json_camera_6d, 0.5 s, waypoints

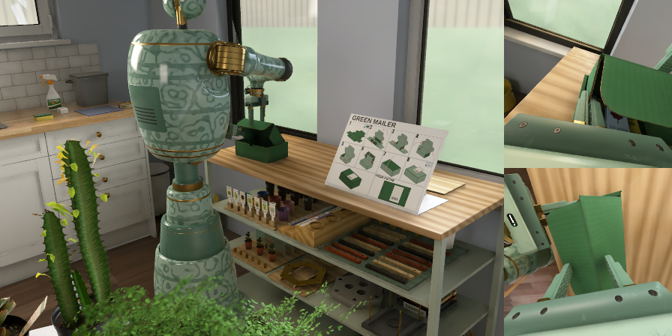R 23 -218 2285, 1 96 27, 70 -19 69, 62. L -49 -166 2371, 64 16 75, 73 15 -66, 2. Base. Camera 677, -4 -95 -31
{"right": {"position": [0.023, -0.218, 2.285], "rotation": [-0.712, -0.182, 0.678, 0.702, -0.193, 0.685], "gripper": 0.062}, "left": {"position": [-0.049, -0.166, 2.371], "rotation": [0.220, -0.975, 0.016, 0.734, 0.154, -0.662], "gripper": 0.002}, "base": [0.000, 0.000, 0.000]}

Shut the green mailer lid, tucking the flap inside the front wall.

{"right": {"position": [0.022, -0.210, 2.287], "rotation": [-0.712, -0.183, 0.678, 0.702, -0.194, 0.685], "gripper": 0.062}, "left": {"position": [-0.056, -0.166, 2.365], "rotation": [0.220, -0.975, 0.017, 0.734, 0.154, -0.661], "gripper": 0.018}, "base": [0.000, 0.000, 0.000]}
